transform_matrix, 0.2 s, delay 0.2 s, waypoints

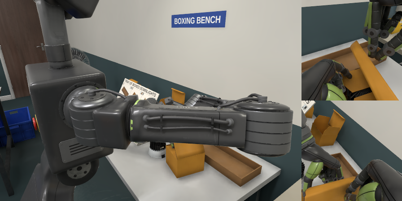R 463 -65 190, 5 24 -97, 84 52 17, 0, tips 15 39 124, 17 51 125, 6 44 68, -10 41 61, -21 40 56. L 457 -16 106, -13 -57 -81, -98 22 0, 47, tips 17 -4 124, 16 -89 125, 6 -43 74, -10 -40 66, -21 -39 59. Base. Camera -61 -613 613, 48 80 -36, 85 -53 -3
right matrix: -0.539 0.841 0.048 0.463 0.824 0.515 0.236 -0.065 0.174 0.167 -0.971 0.190; gripper: 0.000; thumb: 0.015 0.039 0.124; index: 0.017 0.051 0.125; middle: 0.006 0.044 0.068; ring: -0.010 0.041 0.061; little: -0.021 0.040 0.056
left matrix: -0.176 -0.976 -0.129 0.457 -0.791 0.218 -0.571 -0.016 0.585 0.001 -0.811 0.106; gripper: 0.047; thumb: 0.017 -0.004 0.124; index: 0.016 -0.089 0.125; middle: 0.006 -0.043 0.074; ring: -0.010 -0.040 0.066; little: -0.021 -0.039 0.059
base: 0.000 0.000 0.000

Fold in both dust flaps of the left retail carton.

right matrix: -0.540 0.840 0.051 0.469 0.824 0.515 0.238 -0.039 0.174 0.170 -0.970 0.175; thumb: 0.015 0.043 0.122; index: 0.017 0.047 0.124; middle: 0.006 0.044 0.069; little: -0.021 0.040 0.055
left matrix: -0.174 -0.977 -0.125 0.462 -0.794 0.214 -0.569 0.010 0.582 0.000 -0.813 0.149; gripper: 0.048; thumb: 0.014 -0.005 0.124; index: 0.014 -0.090 0.125; little: -0.022 -0.039 0.058
base: -0.001 0.000 -0.001
